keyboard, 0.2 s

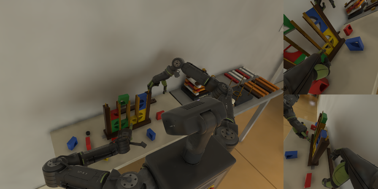R 138 771 916, -1 99 -15, -100 -1 2, 69, tips 14 4 124, 24 89 126, 6 89 125, -10 41 66, -22 39 60. L -30 942 663, 2 97 23, -3 23 -97, 0, tips 27 -83 87, 27 -143 97, 5 -40 64, -10 -37 59, -21 -38 54. Base. Camera 1736, 3 66 75, 100 -5 0

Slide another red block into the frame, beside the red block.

R> d13 f24 s3 k1 q8 x1 L> d8 f6 w15 k2 e7 l1
